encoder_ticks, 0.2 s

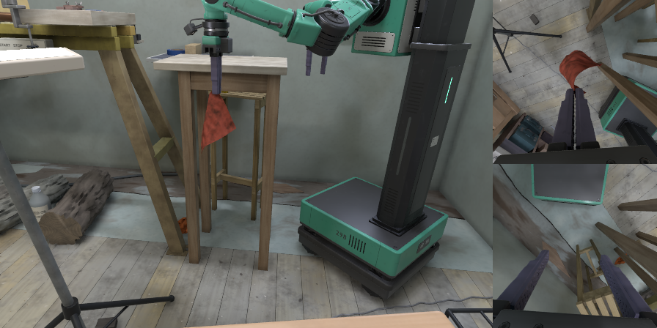R joints 96 14 -97 98 -85 84 -97, 326 53 741, 0 0 -100, 0 100 0, 80. L joints -48 59 79 73 -119 108 -21, 197 621 749, 0 0 -100, 50 -87 0, 2. Torso joints 556. Camera -558 1123 923, 71 -58 -40, -62 -78 2
3140,2212,942,3158,1081,2999,940,80,1500,2722,2952,2876,699,3275,1814,2,556

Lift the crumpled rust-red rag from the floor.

3137,2211,936,3157,1077,2993,939,80,1501,2721,2946,2873,699,3268,1812,3,579
